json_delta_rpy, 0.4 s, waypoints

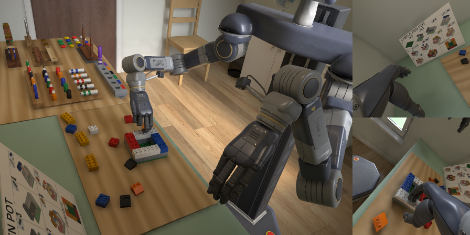R 401 -304 71, -1 -7 -100, 27 96 -7, 35, tips 15 20 124, 23 70 124, 6 71 123, -10 40 66, -22 39 59. L 546 188 288, 0 0 -100, -100 0 0, 96, tips 15 12 123, 21 -106 124, 4 -106 125, -13 -107 122, -28 -104 102. Base. Camera 962 393 718, -61 -57 -55, -74 66 12

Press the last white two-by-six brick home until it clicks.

{"right": {"position": {"x": -0.1, "y": -0.2, "z": -21.0}, "rotation": {"roll": -0.6, "pitch": 0.7, "yaw": 0.0}, "grip": 0.42, "thumb": {"thumb_x": 0.2, "thumb_y": 0.0, "thumb_z": 0.0}, "index": {"index_x": 0.9, "index_y": 4.8, "index_z": 1.7}, "middle": {"middle_x": -0.2, "middle_y": 4.0, "middle_z": 3.2}, "ring": {"ring_x": 0.0, "ring_y": 0.0, "ring_z": 0.2}, "little": {"little_x": 0.2, "little_y": 0.0, "little_z": 0.0}}, "left": {"position": {"x": 1.2, "y": 0.1, "z": -0.7}, "rotation": {"roll": 0.0, "pitch": 0.1, "yaw": 0.0}}}
